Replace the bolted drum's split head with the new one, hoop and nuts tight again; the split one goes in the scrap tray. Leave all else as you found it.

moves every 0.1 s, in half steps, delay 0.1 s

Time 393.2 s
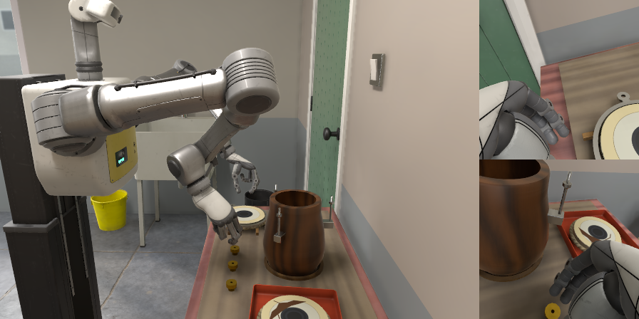C516 R490615478510593534572517432032t515526634i526575635m507575635r489544571e502508429 L503622574500594466401494485032t515473634i525425635m506425635r489456571e437516638

R505498578497464492500
R507498578497464492500
R507500578499464492500
R509504579499466492500
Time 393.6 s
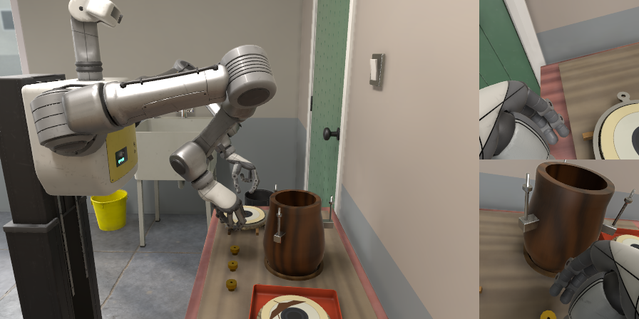C516 R491615496506594534588511454032t515526634i526575635m507575635r489544571e501507442 L503622574500594466401494485032t515473634i525425635m506425635r489456571e437516638

R516514581499468492500e491504557 L498500496
R527534573499474494500 L497508492
R535548560500482496500 L498516486
R535546538500490498500 L498520482
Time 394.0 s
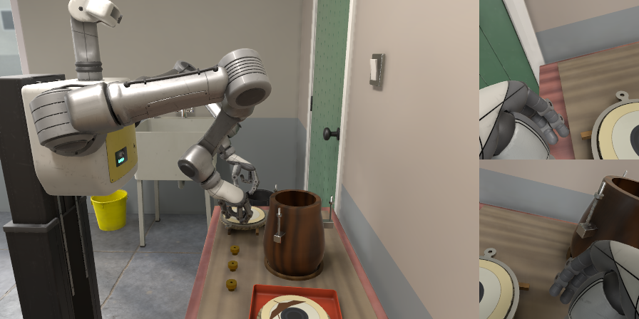C516 R497622512503594533596507472032t515526634i526575635m507575635r489544571e500511453 L503624573500594466401494485032t515473634i525425635m506425635r489456571e439518638

R526534519 L498518482
R511518507502500498500 L496510486
L497502494502498498500
R498498498
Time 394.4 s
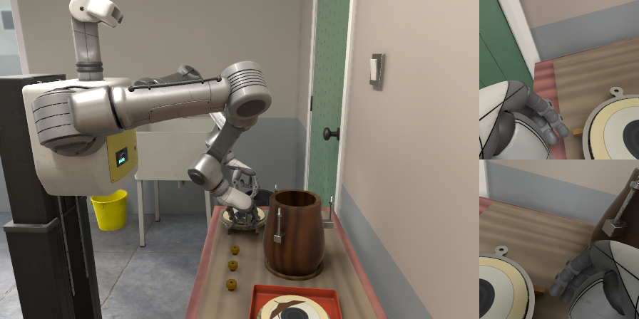C516 R500627515504594534596506474032t515526634i526575635m507575635r489544571e500516454 L503627570500594466401494484032t515473634i525425635m506425635r489456571e441521638

L498498500500500500500
hold
hold
hold
